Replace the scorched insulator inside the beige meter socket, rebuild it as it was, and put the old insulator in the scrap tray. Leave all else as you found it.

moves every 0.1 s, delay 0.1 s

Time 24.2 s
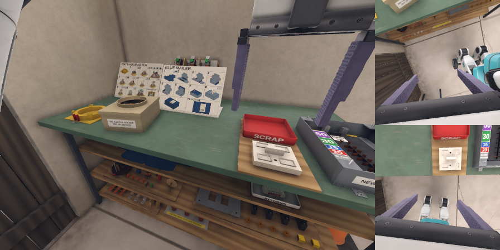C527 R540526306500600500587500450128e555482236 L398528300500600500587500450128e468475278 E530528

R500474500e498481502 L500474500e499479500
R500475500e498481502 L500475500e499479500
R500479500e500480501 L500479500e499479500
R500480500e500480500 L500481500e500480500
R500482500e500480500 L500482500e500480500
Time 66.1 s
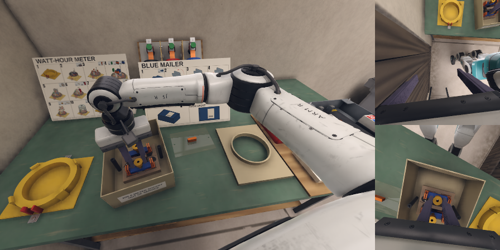C544 R458605309500600500423499436029e533537315 L375520198500600500594500535128e437468237 E480544

R501500500500441500500
R501500500501441500500
R501500500501441500500
R501500500500440500500
R501500500500440500500
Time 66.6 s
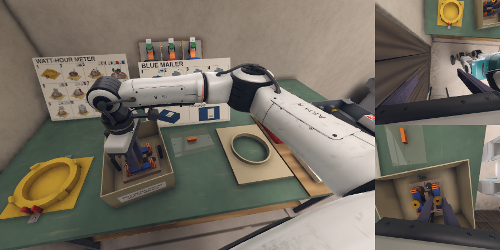C544 R457605309500600500525500403029e533537315 L375520198500600500594500535128e437468237 E480544

R501500501501441500500
R501500501501441500500
R501500501501441500500
R501500501501441500500
R501500501500441500500
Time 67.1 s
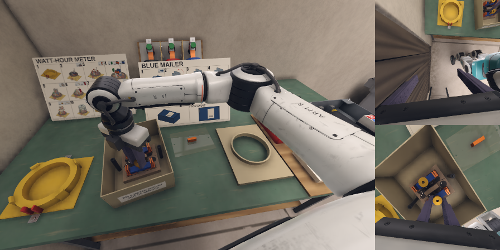C544 R458605309500600500598500480029e533537315 L375520198500600500594500535128e437468237 E480544

R501500501500441500500
R501500501500441501500
R500500501500441501500
R500500501500441500500
R500500501500441501500
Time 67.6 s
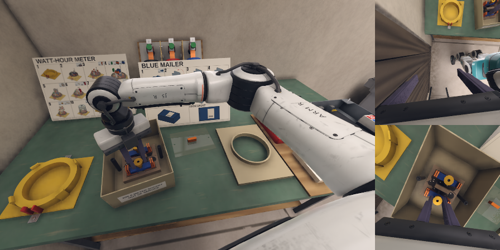C544 R458605309500600500560500580029e532536315 L375520198500600500594500535128e437468237 E480544

R500500501500445501500
R500500501500466500500
R500500500500488500500
hold
hold
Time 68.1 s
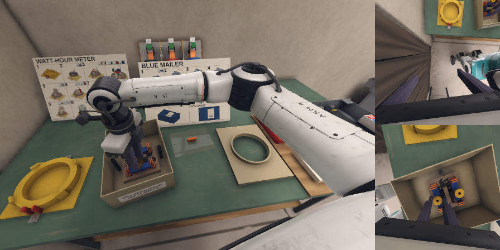C544 R458605309500600500512500599029e533536315 L375520198500600500594500535128e437468237 E480544

R500500500500508500510
R500500500500518500507
R500500500500535500500
R500500500500550500500
R500500500500557500500
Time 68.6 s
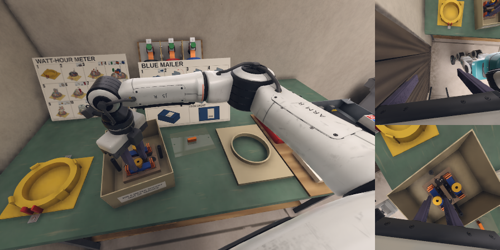C544 R458605309500600500558500581039e533536315 L375520198500600500594500535128e437468237 E480544

R500500500500559500500
R500500500500559500500
R500500500500559500500
R500500500500559500500
R500500500500559500500
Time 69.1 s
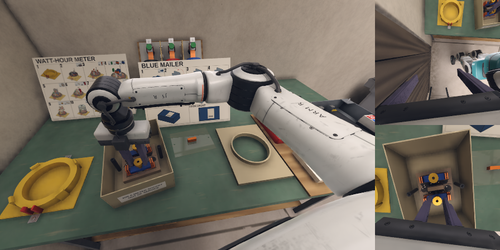C544 R458605309500600500599500483036e532537315 L375520198500600500594500535128e437468237 E480544

R500500500500559500500
R500500500500559501500
R500500500500559501500
R500500500500559500500
R500500500500559500500
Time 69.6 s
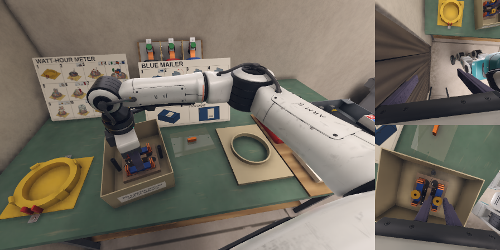C544 R458605309500600500528500404036e533537315 L375520198500600500594500535128e437468237 E480544

R500500500500559500500
R500500500500559500500
R500500499500559500500
R500500500500559500500
R500500500500559500500
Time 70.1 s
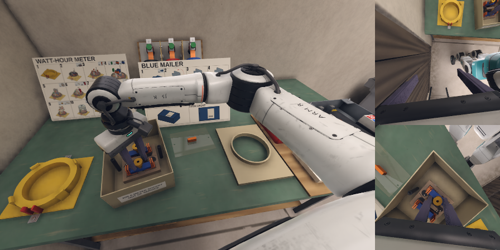C544 R458605309500600500426500433036e533537315 L375520198500600500594500535128e437468237 E480544

R500500500500559500500
R500500500500559500500
R500500500500559500500
R500500500500559500500
R500500500500559500500
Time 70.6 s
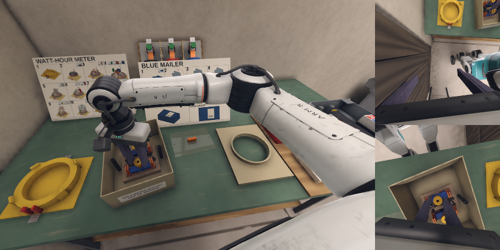C544 R458605309500600500408500538036e533538315 L375520198500600500594500535128e437468237 E480544

R500500500500555500500
R500500500500534500500
hold
hold
R500500500500500500500
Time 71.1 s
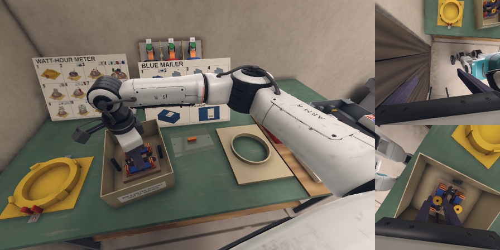C544 R458605309500600500439500580036e533538315 L375520198500600500594500535128e437468237 E480544

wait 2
R500500500500493500464
R500500500500482500500
R500500500500465500500
R500500500500450500500
R500500499500443500500
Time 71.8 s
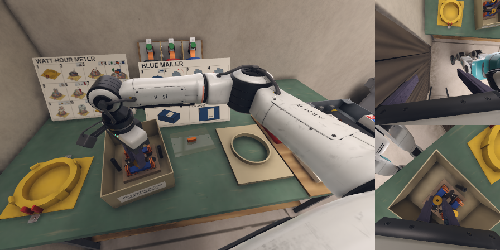C544 R458605309500600500409500541027e533538315 L375520198500600500594500535128e437468237 E480544

R500500499500441500500
R500500499500441500500
R501500499500441500500
R501500499500440500500
R501500499500440500500
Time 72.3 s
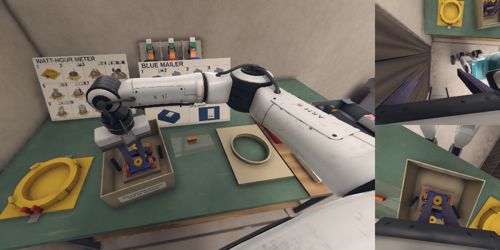C544 R457605309500600500424500436027e533537315 L375520198500600500594500535128e437468237 E480544

R501500499500441500500
R502500500500441500500
R502500500500441500500
R502500500500441500500
R502500500500441500500
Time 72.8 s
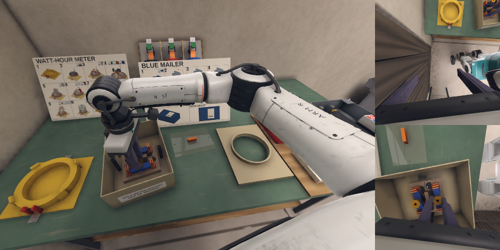C544 R457605309499600500525500403027e533537315 L375520198500600500594500535128e437468237 E480544

R502500501501441500500
R502500501501441500500
R502500501501441500500
R501500501501441500500
R501500502501441500500
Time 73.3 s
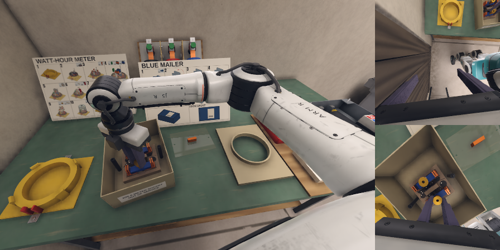C544 R458605309500600500598500480027e533537315 L375520198500600500594500535128e437468237 E480544

R501500502501441500500
R501500502501441500500
R500500502500441500500
R500500501500441500500
R500500501501441501500
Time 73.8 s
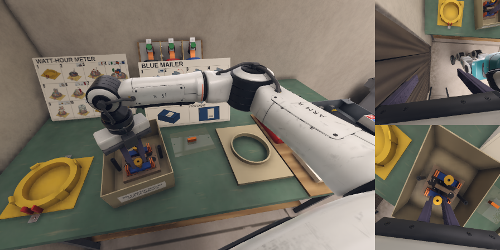C544 R458605309500600500560500580027e532536315 L375520198500600500594500535128e437468237 E480544

R500500501500445501500
R500500501500466500500
R499500501500488500500
hold
hold
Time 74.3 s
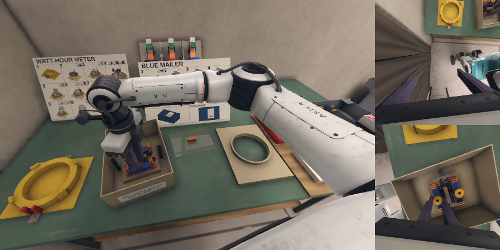C544 R458604309500600500512500599027e533536315 L375520198500600500594500535128e437468237 E480544

R499500500500508500510
R499500500500518500509
R499500501500533500500
R500500500500547500500
R500500499500553500500
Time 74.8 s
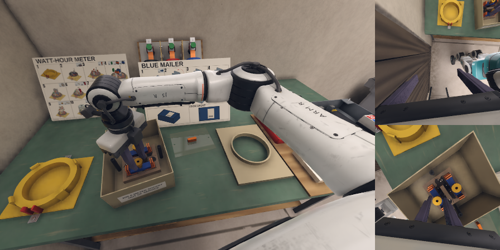C544 R458604309500600500556500583036e533536315 L375520198500600500594500535128e437468237 E480544

R500500500500555500500
R500500500500555500500
R500500500500554500500
R500500500500554500500
R500500500500555500500
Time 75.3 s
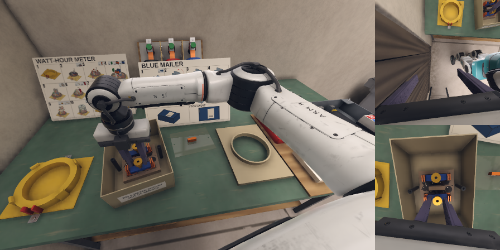C544 R458604309500600500600500495036e533536315 L375520198500600500594500535128e437468237 E480544

R500500500500555500500
R500500500500554500500
R500500500500554500500
R500500500500555501500
R500500500500555501500
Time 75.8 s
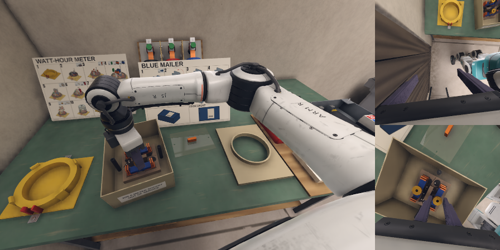C544 R458604309500600500546500411036e533537315 L375520198500600500594500535128e437468237 E480544

R500500500500554500500
R500500500500554500500
R500500500500554500500
R500500500500555500500
R500500500500555500500
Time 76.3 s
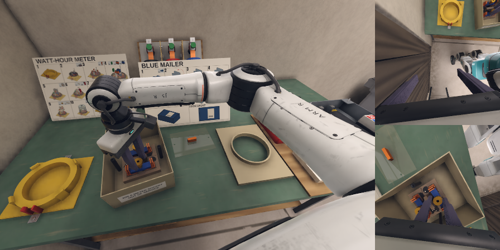C544 R458604309500600500447500415036e532537315 L375520198500600500594500535128e437468237 E480544

R500500500500554500500
R500500500500554500500
R500500500500555500500
R500500500500555500500
R500500500500554500500
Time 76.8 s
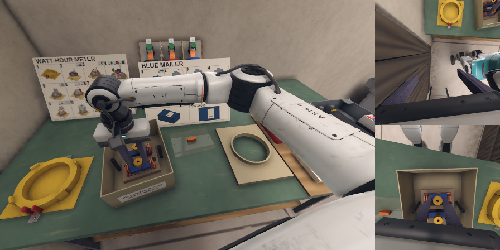C544 R458604309500600500400500502036e532537315 L375520198500600500594500535128e437468237 E480544

R500500500500554500500
R500500500500555500500
R500500500500551500500
R500500499500531500500
R500500499500511500500
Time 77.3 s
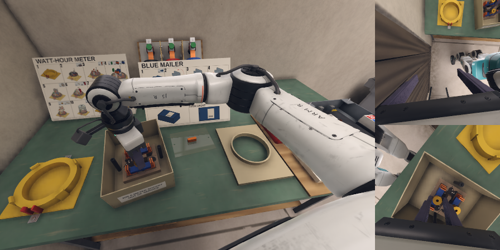C544 R458604309500600500439500579036e533538315 L375520198500600500594500535128e437468237 E480544

hold
hold
R500500500500492500464
R500500500500482500500
R500500500500465500500
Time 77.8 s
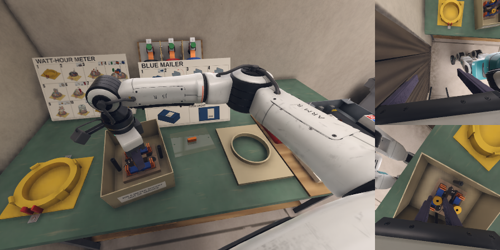C544 R458604309500600500430500572029e533538315 L375520198500600500594500535128e437468237 E480544

R501500500500450500500
R501500500500443500500
R500500500500441500500
R500500500500440500500
R501500500500441500500
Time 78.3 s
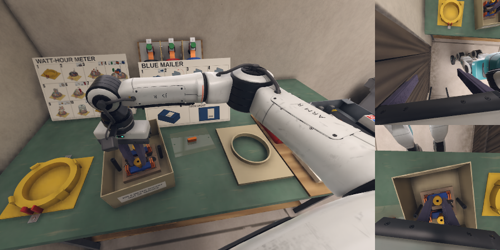C544 R458604309500600500403500476028e532537315 L375520198500600500594500535128e437468237 E480544

R501500500500441500500
R501500500500441500500
R501500500500441500500
R501500500500441500500
R501500500500441500500
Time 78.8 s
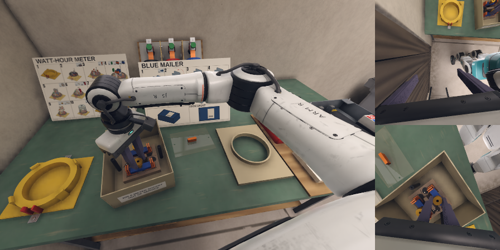C544 R458604309500600500480500402028e533537315 L375520198500600500594500535128e437468237 E480544

R501500500500441500500
R501500500500441500500
R501500500500441500500
R501500500500441500500
R501500501500441500500
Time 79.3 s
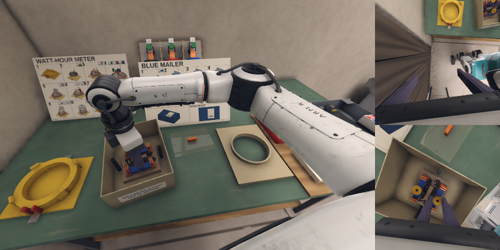C544 R458604309500600500579500439028e533537315 L375520198500600500594500535128e437468237 E480544

R501500501501440500500
R501500501501441500500
R501500501500441500500
R501500501500441500500
R501500501500441500500
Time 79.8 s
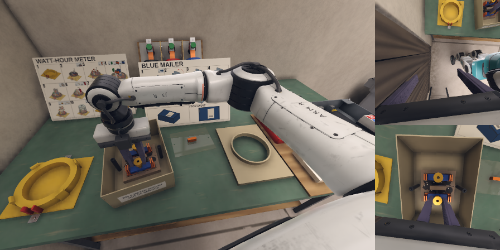C544 R458604309500600500589500545028e533536315 L375520198500600500594500535128e437468237 E480544

R500500500500441500500
R500500500500441500500
R500500500500445500500
R500500500500466500500
R500500500500488500500
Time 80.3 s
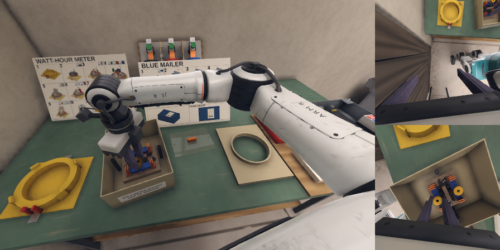C544 R458604309500600500514500599028e533536315 L375520198500600500594500535128e437468237 E480544

hold
hold
R500500500500507500510
R500500500500517500508
R500500500500534500500
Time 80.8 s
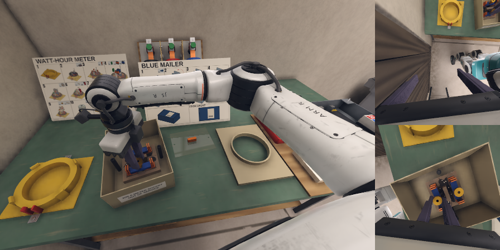C544 R458604309500600500524500597028e532536315 L375520198500600500594500535128e437468237 E480544

R500500500500549500500
R500500500500555500500
R500500500500557500500
R500500500500557500500
R500500500500557500500
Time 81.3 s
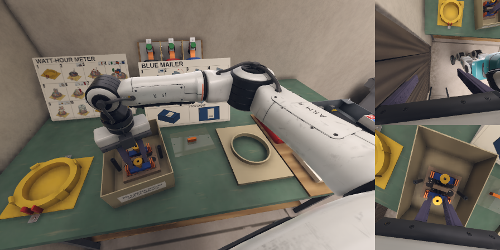C544 R458604309500600500595500531036e532536315 L375520198500600500594500535128e437468237 E480544

R500500500500557500500
R500500500500557500500
R500500500500557500500
R500500500500557500500
R500500500500557501500
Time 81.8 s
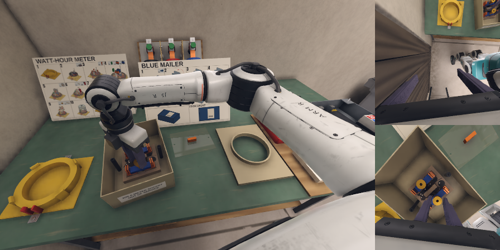C544 R458604309500600500572500430036e532536315 L375520198500600500594500535128e437468237 E480544

R500500500500557501500
R500500500500556500500
R500500500500556500500
R500500500500557500500
R500500500500557500500
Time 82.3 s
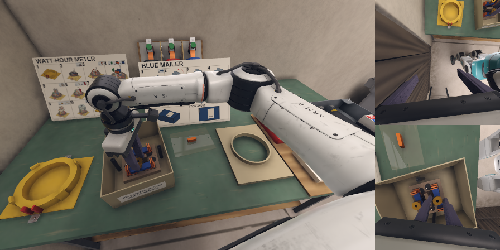C544 R458604309500600500473500404036e533537315 L375520198500600500594500535128e437468237 E480544

R500500500500557500500
R500500500500557500500
R500500500500557500500
R500500500500557500500
R500500500500557500500
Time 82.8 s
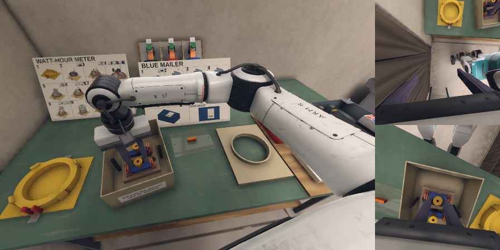C544 R458604309500600500402500479036e533537315 L375520198500600500594500535128e437468237 E480544

R500500500500557500500
R500500500500557500500
R500500500500556500500
R500500500500556500500
R500500500500553500500e499496500
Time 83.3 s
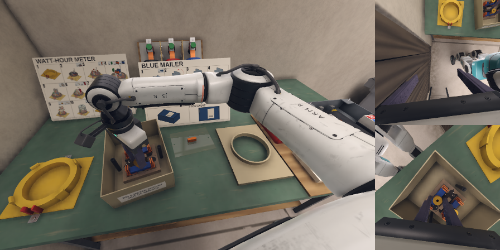C544 R458604309500600500435500576036e533538315 L375520198500600500594500535128e437468237 E480544

R500500500500533500500
R500500500500512500500
hold
hold
R500500500500492500464
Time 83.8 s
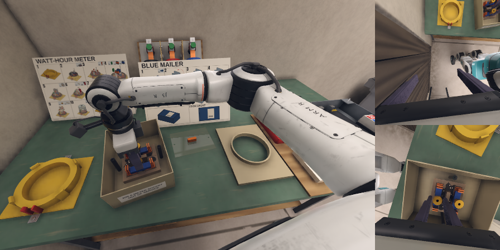C544 R458604309500600500461500592036e533537315 L375520198500600500594500535128e437468237 E480544

R500500500500482500500
R500500500500466500500
R500500500500451500500
R500499500500445500500
R500499500500443500500
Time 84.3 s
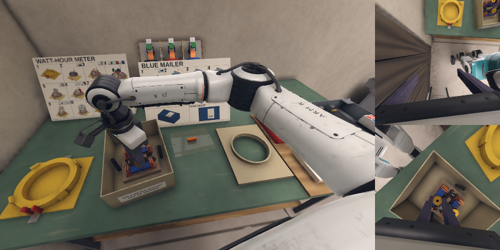C544 R458604309500600500411500545029e533536315 L375520198500600500594500535128e437468237 E480544

R500499500500443500500
R500499500500443500500
R501499500500443500500
R501499500500443500500
R501498500500443500500
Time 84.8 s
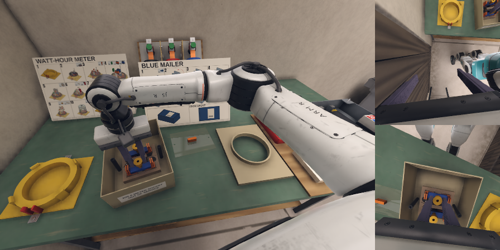C544 R458604309500600500419500442029e533536315 L375520198500600500594500535128e437468237 E480544

R501498500500443500500
R501498500500443500500
R501498500500443500500
R501498500500443500500
R501498500500443500500
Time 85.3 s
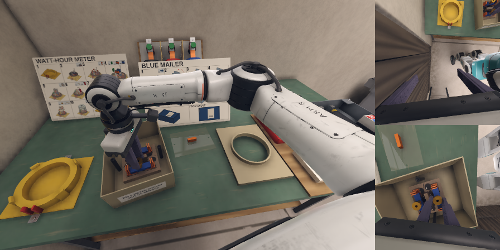C544 R458604309500600500513500401029e533536315 L375520198500600500594500535128e437468237 E480544

R501497500500443500500
R501497501500443500500
R501497501500443500500
R501497501500443500500
R501497501500443500500
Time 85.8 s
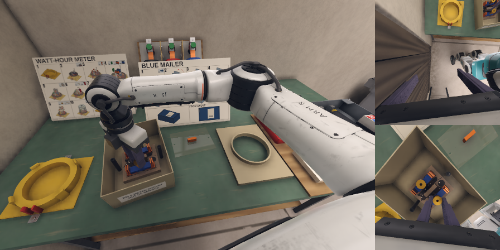C544 R458604309500600500594500465029e533536315 L375520198500600500594500535128e437468237 E480544

R501497501500443500500
R501497501500443500500
R501496501500443500500
R500496501500443500500
R500499500500444500500
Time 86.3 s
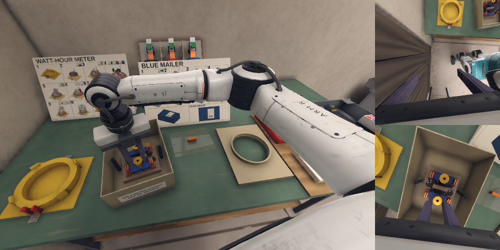C544 R458603309500600500575500567029e533536315 L375520198500600500594500535128e437468237 E480544

R500500500500444500500
R500500500500447500500
R500499500500467500500
R500500500500488500500
hold
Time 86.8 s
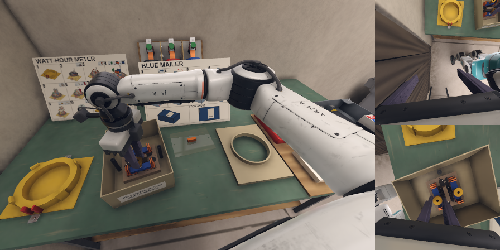C544 R458603309500600500512500599029e533536315 L375520198500600500594500535128e437468237 E480544

hold
R500492500500503500500
R502484499500507501500
R511475498500521501500
R522469498500536500500
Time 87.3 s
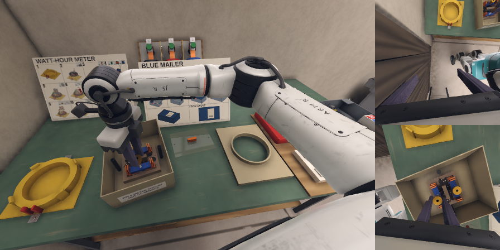C544 R460597309499600500527500596029e535532315 L375520198500600500594500535128e437468237 E480544

R534472497500544499500
R543479496499548499500
R548487495499549500500
R551493495499549500500
R552499495499550499500
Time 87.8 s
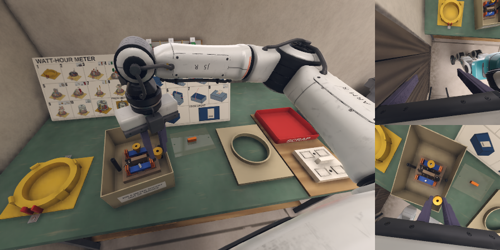C544 R483586307498600501592501539029e557527318 L375520198500600500594500535128e437468237 E480544

R551504494499550499500e549497496
R550510494499550499500
R549514495499550500500
R546520495499550500500
R543526496499550500500
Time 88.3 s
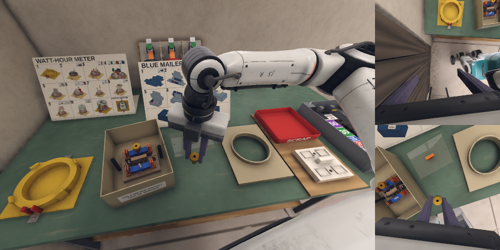C544 R510592304499600501585501448029e585529314 L375520198500600500594500535128e437468237 E480544

R536533497499549499500
R529539497499548499500e528516487
R518537498500542500500e517512491
R509531499500533500500
R503522499500519500500
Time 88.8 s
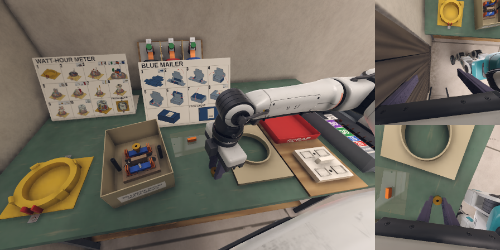C544 R523611302500600500520500402029e598537308 L375520198500600500594500534128e437468237 E480544

R500514500500507500500
hold
R500502500
hold
R500502500500500500500
hold
R500500500
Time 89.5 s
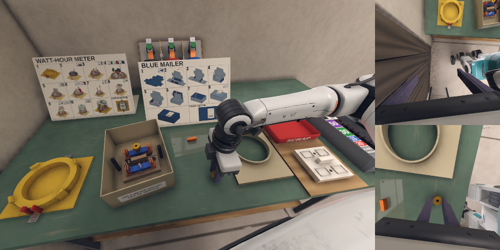C544 R523614302500600500514500401029e598538308 L375520198500600500594500535128e437468237 E480544

hold
hold
hold
R500500500500500500515
hold
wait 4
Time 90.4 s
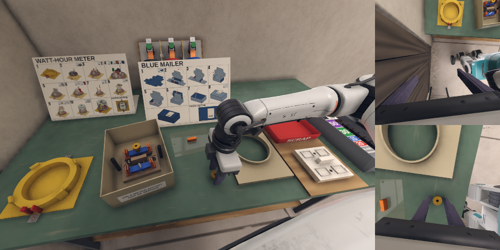C544 R523614302500600500514500401044e598538308 L375520198500600500594500535128e437468237 E480544

hold
R499492501500504500500
R497482501500511500500
R487472504500527500500
R475466508500543500500
R464468512500550500500e464484517
